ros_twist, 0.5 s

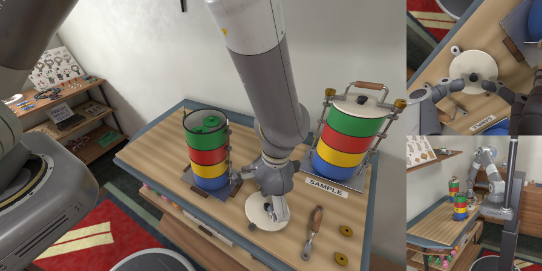R 447 -325 67, 0 0 -100, 72 70 0, 32, tips 0 -31 157, 30 124 157, 0 24 160, -30 125 157. Base. Camera 115 -411 582, 58 52 -62, 60 -79 -11

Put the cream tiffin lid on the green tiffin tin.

twist: {linear: {x: 0.000, y: -0.001, z: -0.054}, angular: {x: 0.00, y: 0.00, z: 0.00}}
gripper: {position: 0.018}
thumb: {thumb_x: 0.000, thumb_y: 0.021, thumb_z: 0.000}
index: {index_x: 0.000, index_y: 0.001, index_z: 0.001}
middle: {middle_x: 0.000, middle_y: -0.011, middle_z: -0.001}
ring: {ring_x: 0.000, ring_y: -0.001, ring_z: -0.003}
cmd_vel: {linear: {x: 0.000, y: 0.000}, angular: {z: 0.000}}
